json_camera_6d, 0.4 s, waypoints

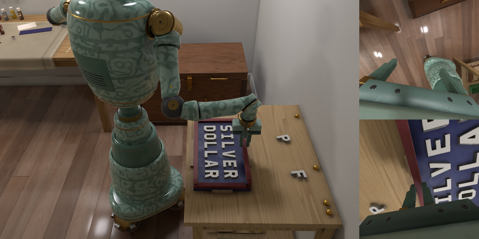R 273 101 1380, 4 75 66, -100 0 6, 17. L -395 -411 2005, 5 76 65, 84 32 -43, 110. Base. Camera 1055, -5 -76 -65
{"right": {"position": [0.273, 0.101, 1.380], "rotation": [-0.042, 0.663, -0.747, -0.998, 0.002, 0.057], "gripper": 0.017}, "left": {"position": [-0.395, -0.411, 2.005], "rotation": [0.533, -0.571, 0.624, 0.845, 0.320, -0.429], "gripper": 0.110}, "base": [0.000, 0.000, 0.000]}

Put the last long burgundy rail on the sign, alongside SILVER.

{"right": {"position": [0.273, 0.104, 1.383], "rotation": [-0.041, 0.663, -0.748, -0.998, 0.002, 0.057], "gripper": 0.001}, "left": {"position": [-0.395, -0.412, 2.005], "rotation": [0.533, -0.572, 0.624, 0.845, 0.320, -0.429], "gripper": 0.110}, "base": [0.000, 0.000, 0.000]}
